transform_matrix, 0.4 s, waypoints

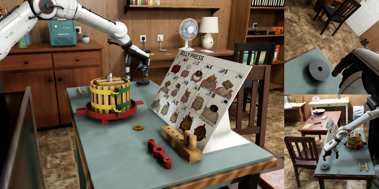R 829 260 83, 1 -6 -100, 98 19 0, 68, tips 21 5 177, 21 127 178, 9 62 105, -14 57 94, -30 55 84. Base. Camera 225 -959 414, 44 84 -31, 89 -46 0
matrix: -0.195 0.981 0.009 0.829 0.979 0.195 -0.063 0.260 -0.063 -0.003 -0.998 0.083; gripper: 0.068; thumb: 0.021 0.005 0.177; index: 0.021 0.127 0.178; middle: 0.009 0.062 0.105; ring: -0.014 0.057 0.094; little: -0.030 0.055 0.084
base: 0.000 0.000 0.000

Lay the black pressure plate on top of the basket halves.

matrix: -0.262 0.965 0.018 0.892 0.965 0.262 -0.001 0.312 -0.006 0.017 -1.000 0.060; thumb: 0.022 0.006 0.176
